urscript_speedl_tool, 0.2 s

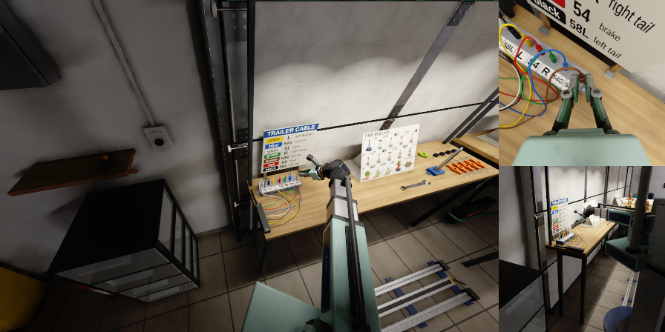R 300 700 642, -45 71 54, 64 -17 75, 11. Base. Camera 807, 0 71 71, 100 0 0

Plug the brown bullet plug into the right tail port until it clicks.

speedl(in_tool([-0.009, -0.005, 0.062, 0.28, 0.12, 0.30]), a=5)
rq_move(255)
set_base([0.000, 0.000, 0.00])
